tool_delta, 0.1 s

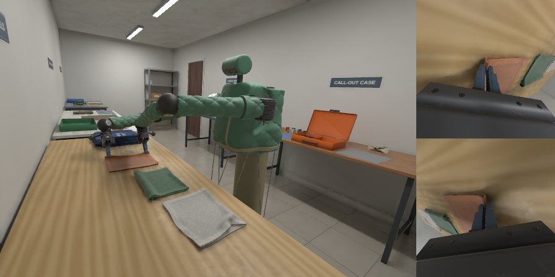R -601 430 1160, 29 85 -44, -47 53 71, 4. L -407 433 1289, 29 85 -45, 47 -53 -70, 5. Base. Camera 1264, 1 24 97, 100 -6 0

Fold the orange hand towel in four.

R499500500500500500524 L501500500500500500523 B500500500
